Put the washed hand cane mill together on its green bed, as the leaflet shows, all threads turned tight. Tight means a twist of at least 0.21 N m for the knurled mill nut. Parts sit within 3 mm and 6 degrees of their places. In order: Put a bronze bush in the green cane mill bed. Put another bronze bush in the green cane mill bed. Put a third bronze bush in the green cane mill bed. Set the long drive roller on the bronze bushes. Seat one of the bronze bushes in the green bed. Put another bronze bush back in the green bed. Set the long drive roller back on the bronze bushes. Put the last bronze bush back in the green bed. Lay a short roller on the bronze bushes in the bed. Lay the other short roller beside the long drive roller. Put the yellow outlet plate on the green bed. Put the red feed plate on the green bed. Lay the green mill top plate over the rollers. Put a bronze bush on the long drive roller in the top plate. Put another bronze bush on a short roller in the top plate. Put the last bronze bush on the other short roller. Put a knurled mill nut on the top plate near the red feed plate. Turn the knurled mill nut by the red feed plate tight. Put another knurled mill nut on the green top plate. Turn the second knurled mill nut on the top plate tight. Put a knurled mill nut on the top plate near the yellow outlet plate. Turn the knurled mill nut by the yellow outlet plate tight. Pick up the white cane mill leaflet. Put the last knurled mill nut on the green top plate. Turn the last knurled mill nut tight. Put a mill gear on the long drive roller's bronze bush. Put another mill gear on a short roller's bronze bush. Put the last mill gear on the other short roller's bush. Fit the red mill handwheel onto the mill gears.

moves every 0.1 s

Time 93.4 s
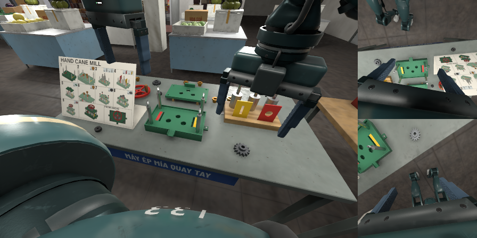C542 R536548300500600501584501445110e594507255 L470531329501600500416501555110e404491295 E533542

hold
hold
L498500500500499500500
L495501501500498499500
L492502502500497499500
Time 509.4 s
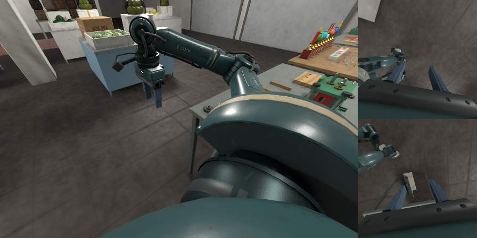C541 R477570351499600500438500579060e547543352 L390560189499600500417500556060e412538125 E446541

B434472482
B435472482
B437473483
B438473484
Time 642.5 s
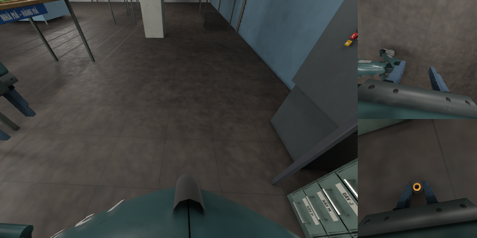C546 R612732237550587497495500400031e587610228 L408559300500600500503500600060e366536247 E503546

B500514500
B500509500
hold
hold
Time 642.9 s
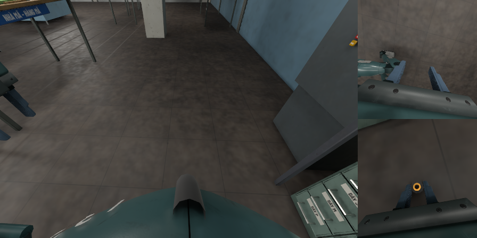C546 R612732237550587497495500400031e587610228 L408559300500600500503500600060e366536247 E503546

hold
hold
hold
hold
R500498500 L500498500
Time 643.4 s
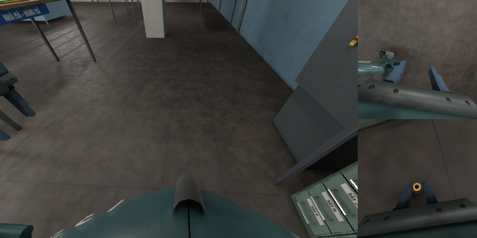C546 R612732237550587498495500400031e587610228 L408558300500600500503500600060e366536247 E503546

R500495500e500495500 L500495500e500495500
R500492500e498491501 L500492500e500490499
R499489500e497488501 L500489500e500487499
R500485500e499485500 L500486500e500485500
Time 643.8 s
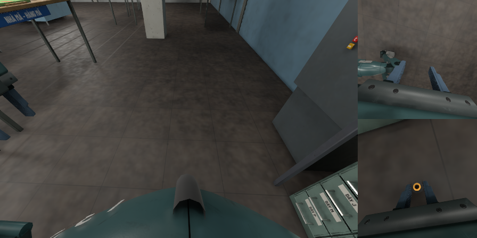C546 R612732237550587497495500400031e587611228 L408558300500600501503499600060e366537247 E503546

R500482500e499482500 L500482500e500482500
R500480500e501480500 L500480500e500480500
R500477500e506477498 L500477500e500480501
R501475500e509476497 L500475500e500480503
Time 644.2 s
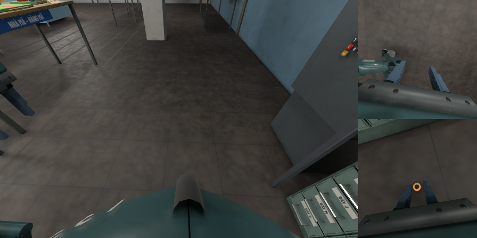C546 R612731237550587497495500400031e589610228 L408557300500600501503500600060e366537247 E503546

R500477500e506477498 L500477500e500480502
R500478500e503478499 L500478500e500480501
R499480500e500480499 L500480500e500480500
R500482500e497481501 L500482500e500480499
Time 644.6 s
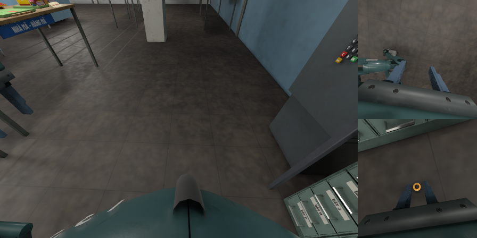C546 R612730237550587498495500400031e591609227 L408557300500600500503500600060e366536248 E503546

R500481500e498481501 L500481500e500480499
R500479501e500479500 L500480500e500480500
R500479500e501479499 L500479500e500480500
R500480500e500480500 L500480500e500480500
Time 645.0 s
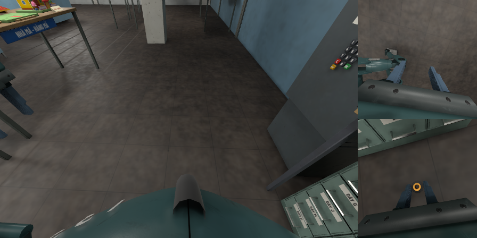C546 R612730237550587497495500400031e590610227 L408557300500600501503499600060e366537248 E503546

R500481500e498481501 L500481500e500480499
R500480500e500480500 L500480500e500480500
R500479500e501479500 L500479500e500480500
R500479500e500479500 L500480500e500479500
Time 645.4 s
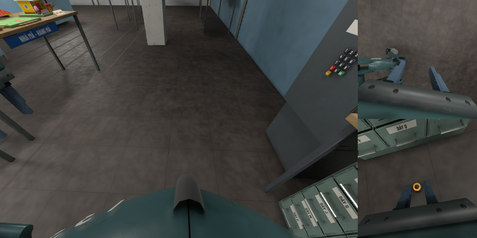C546 R612730237550587497495500400031e590609227 L408557300500600501503499600060e366536248 E503546

R499481501e498480501 L500481500e500479499
R500481500e498481501 L500480500e500480499
R500479500e502479499 L500478500e500480500
R500480500e500480500 L500481500e500481500
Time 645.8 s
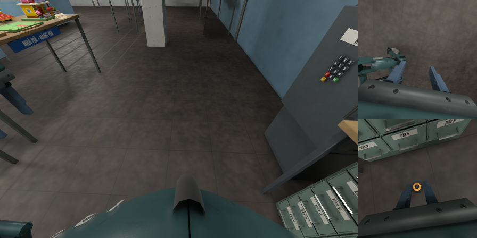C546 R612730237550587498495500400031e590609227 L408557300500600500503500600060e366536248 E503546

R501479500e501479500 L500479500e500480500
R500479500e500479500 L500480500e500480500
R500480500e499480500 L500480500e500479499
R499481500e498481500 L500481500e500480499
